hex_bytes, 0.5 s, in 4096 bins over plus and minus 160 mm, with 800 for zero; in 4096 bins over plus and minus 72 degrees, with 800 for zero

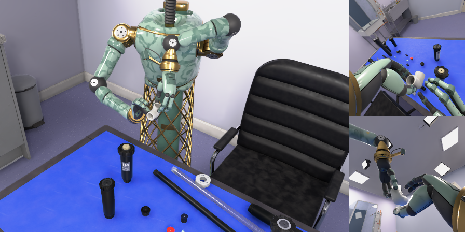R -44 602 917, 62 -21 -75, -52 -83 -19, 54, tips 12 6 104, 18 73 106, 3 72 105. L -15 568 897, -33 94 4, -41 -18 90, 20, tips 13 -21 105, 18 -56 106, 3 -52 105. Camera 848, 3 56 83, 100 -6 0

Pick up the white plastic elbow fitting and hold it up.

90E6B78AD6956F4A2D53180080080080080080080080080070976C7F98B796C537EE88017EC7F37FF8157F5800800800
